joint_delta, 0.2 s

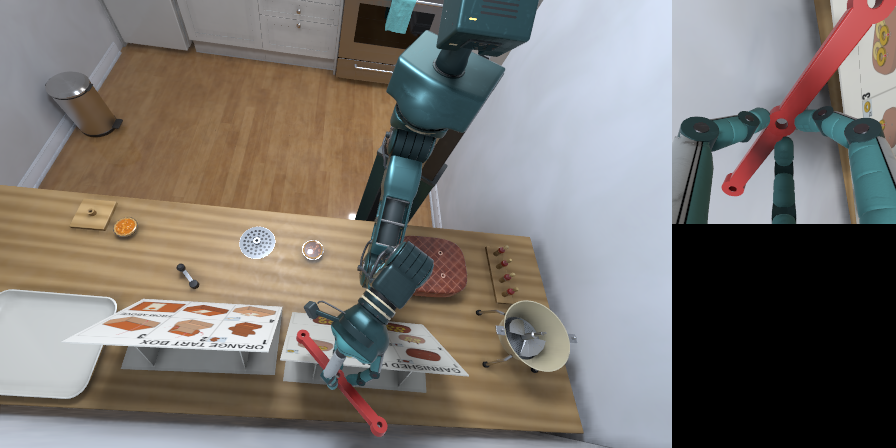R joints -22 55 116 -27 -101 -157, 612 156 363, 55 16 -82, -81 33 -49, 23, tips 0 -23 152, 17 10 150, -14 8 151. Torso joints 675. Base. Camera 663 97 980, -44 -18 -88, -56 82 11

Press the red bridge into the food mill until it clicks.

R436509492502497504485t500515493i495489496m504491497 B500500500
